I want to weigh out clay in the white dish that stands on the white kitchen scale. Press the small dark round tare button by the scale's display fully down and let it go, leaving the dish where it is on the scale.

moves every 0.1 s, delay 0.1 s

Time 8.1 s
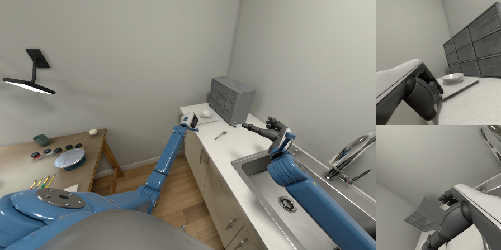C537 R590593377466507594594504534136t521485675i530648677m506649678r482650673l460647646e644638231 L520657472548565559503566425000t529437614i524430677m509438606r486443594l469445584e451662314

L500497500i500501500
L499487500
L496476499500499499500i501504499
L491467496502499497500e495498504
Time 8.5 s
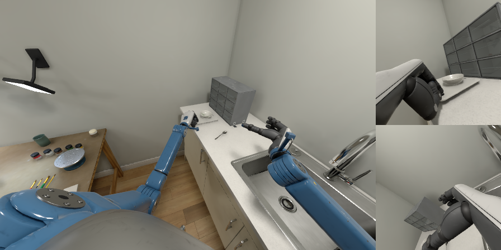C537 R590593377466507594594504534136t521485675i530648677m506649678r482650673l460647646e644637231 L520654472547566559503565424000t529437614i524431677m509438606r486443594l469445584e451662314

L482463491502499496500i500501500e482499503
L473464488502499496500e476500500
L467467486502499495500e476502496
L464472485502499495500e476503492
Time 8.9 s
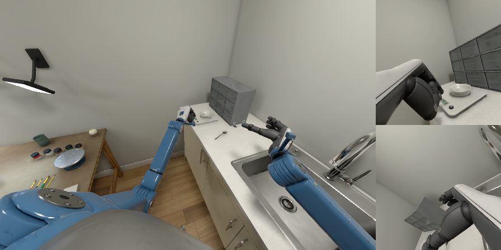C537 R590593377466507594594504534136t521485675i530648677m506649678r482650673l460647646e644637231 L512640469550561561509567426000t529437614i525433676m509438606r486443594l469445584e446662314

L463475484502499496500e475503491
L463477485502498496500e475503491
L466481486502499496500e477503491
L471486488502499496500e480502492
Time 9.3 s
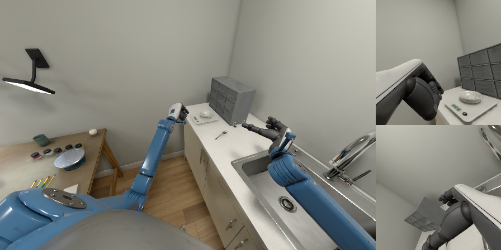C537 R590593377466507594594504534136t521485675i530648677m506649678r482650673l460647646e644637231 L498630463551557564515568428000t529437614i525434676m509438606r486443594l469445584e436664309

L482491492e488500496
hold
hold
hold
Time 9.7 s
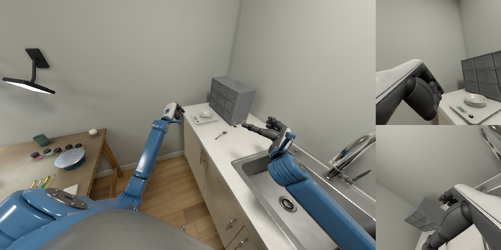C537 R590593377466507594594504534136t521485675i530648677m506649678r482650673l460647646e644637231 L492627461553554565517569429000t529437614i525434676m509438606r486443594l469445584e430665306

hold
hold
hold
hold
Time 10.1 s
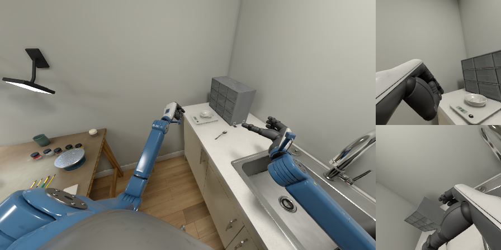C537 R590593377466507594594504534136t521485675i530648677m506649678r482650673l460647646e644637231 L492627461553554565517569429000t529437614i525434676m509438606r486443594l469445584e430665306

hold
hold
L500498499
hold
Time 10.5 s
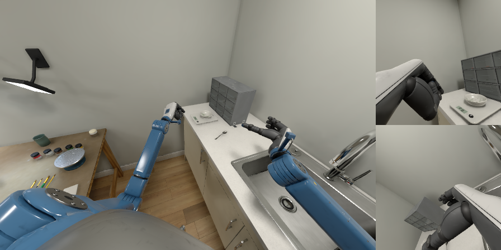C537 R590593377466507594594504534136t521485675i530648677m506649678r482650673l460647646e644637231 L492627461553554565517569429000t529437614i525434676m509438606r486443594l469445584e430665306

done
